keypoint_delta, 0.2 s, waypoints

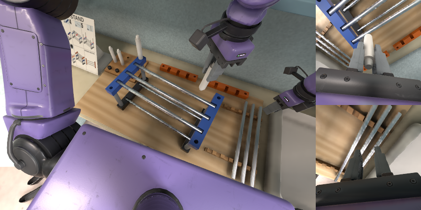R 461 459 206, 0 100 0, 96 0 28, 27. L 153 285 244, -1 100 0, -23 0 97, 21. Base. Head 20 64. Camera 634, 0 90 44, 100 0 0

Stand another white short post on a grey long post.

R500500500500500500500500500 L565524497510501479495501519 B500500500
